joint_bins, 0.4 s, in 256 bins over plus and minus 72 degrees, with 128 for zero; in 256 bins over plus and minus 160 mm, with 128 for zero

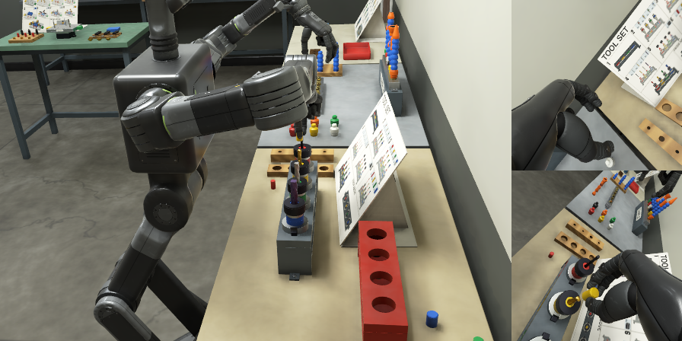R joints 110 26 -100 119 106 -44 0, 303 54 263, 0 0 -100, 1 100 0, 8, tips 15 33 124, 24 57 125, 6 54 125, -10 42 56, -22 42 51. L joints 143 100 -109 113 98 -87 -3, 332 450 342, 0 0 -100, -94 34 0, 57, tips 15 -11 124, 24 -83 126, 6 -83 125, -10 -40 66, -22 -40 59. Torso joints 379. Base. Camera 410 -1243 832, -16 87 -46, 99 14 -7

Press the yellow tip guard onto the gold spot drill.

125 130 126 131 123 133 129 0 128 128 128 128 128 128 128 128 128 128 128 128 128 128 128 128 128 128 128 128 128 128 151 128 128 128 128 128 128 128 128 128 128 128 128 128 128 128 128 128 128 128
